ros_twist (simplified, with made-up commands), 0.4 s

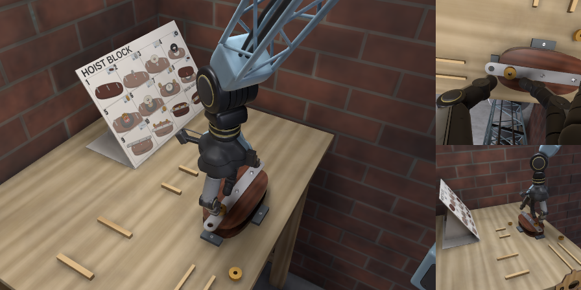R 546 262 107, 1 0 -100, 36 -93 0, 38, tips 0 -32 176, 30 124 158, 0 29 178, -30 125 157. Camera 160 645 688, 56 -54 -63, -68 -73 2

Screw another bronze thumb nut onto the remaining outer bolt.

twist: {linear: {x: -0.001, y: -0.001, z: 0.003}, angular: {x: 0.00, y: 0.00, z: 0.35}}
gripper: {position: 0.039}
thumb: {thumb_x: 0.000, thumb_y: 0.000, thumb_z: 0.000}
index: {index_x: 0.000, index_y: 0.000, index_z: 0.000}
middle: {middle_x: 0.000, middle_y: 0.000, middle_z: 0.000}
ring: {ring_x: 0.000, ring_y: 0.000, ring_z: 0.000}
